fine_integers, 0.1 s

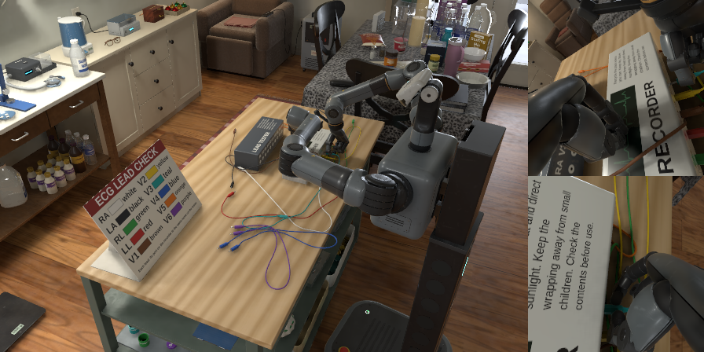R 484 -341 32, 8 46 -88, -35 -82 -46, 0, tips 15 34 108, 25 54 110, 6 45 63, -14 43 57. L 578 -230 101, -1 -1 -100, -50 87 0, 0, tips 16 -41 122, 24 -51 125, 6 -51 124, -13 -52 121. Base. Camera -229 1270 1129, 45 -69 -57, -84 -55 0
48353,-34091,3223,-26048,5009,85,0,1492,3402,10751,2451,5361,10960,560,4494,6310,-1358,4309,5654,57849,-23020,10078,8053,-30222,50,0,1551,-4087,12216,2382,-5108,12479,560,-5067,12439,-1298,-5165,12104,0,0,0

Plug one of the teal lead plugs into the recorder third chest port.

48469,-34110,3192,-26042,5000,81,0,1772,4258,10357,2349,4491,10391,560,4496,6301,-1359,4305,5662,57737,-22858,9170,8040,-30177,-155,0,1559,-4245,12224,2393,-5067,12424,560,-5038,12448,-1262,-5172,12102,1,0,-2
